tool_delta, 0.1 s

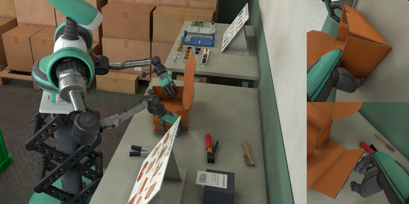R 92 925 1361, -3 99 13, 99 1 15, 27, tips 15 27 124, 21 68 125, 4 71 125, -13 71 121, -28 73 109. L 118 970 1781, 51 85 -15, 1 17 99, 5, tips 15 -32 124, 21 -51 125, 4 -52 126, -12 -54 122, -28 -56 109. Base. Camera 993, 1 49 87, 100 -2 0

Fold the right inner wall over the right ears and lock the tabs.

R522504506500499504505t500496501i500502501m500499500r500500500l500499500 L506502509501499500495t502481494i499507497m501506497r500503499l501502499 B500500500
